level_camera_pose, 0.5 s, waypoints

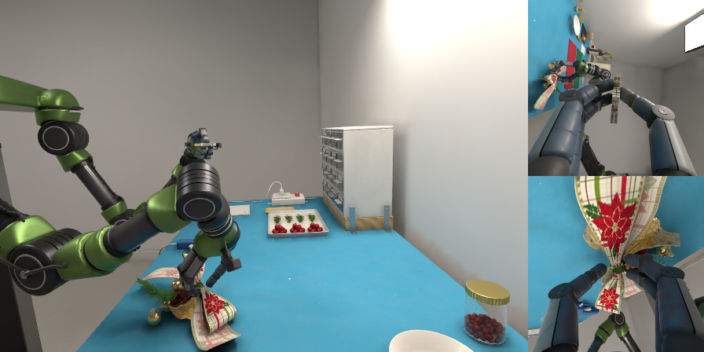R -147 313 552, -38 91 19, -72 -17 -67, 25, tips 0 -22 146, 12 20 146, -12 21 146. L -181 42 894, 43 -2 -90, 3 -100 3, 1, tips 0 9 144, 12 -8 146, -12 -8 145. Camera 364, -1 17 99, 100 6 0
R463578388462591519428483433025t500500500i500500500m500500500 L455511473543498410503400503001t500500500i500500500m500500500

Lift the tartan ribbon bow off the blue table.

R463578389462591519428484433025t500499500i500501501m500500501 Lt500475487i500526484m500524486
